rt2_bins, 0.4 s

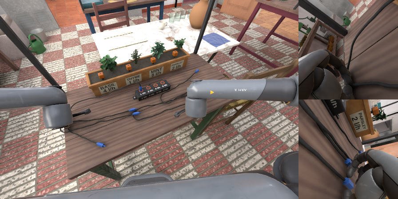R 480 -294 804, 12 -55 -83, 99 -3 17, 13, tips 17 26 107, 26 67 109, 6 44 75, -13 40 67. L 415 357 801, -9 24 -97, -79 -60 -8, 0, tips 18 -36 107, 24 -49 108, 6 -45 63, -14 -43 56. Base. Camera 122 -7 1331, 60 -6 -80, -10 -100 0

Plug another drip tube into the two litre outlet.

0 128 129 129 128 128 128 219 128 128 128 128 128 128 128 128 128 128 128 128 128 128 129 128 128 128 255 128 128 128 128 128 128 128 128 128 128 128 128 128 128 128
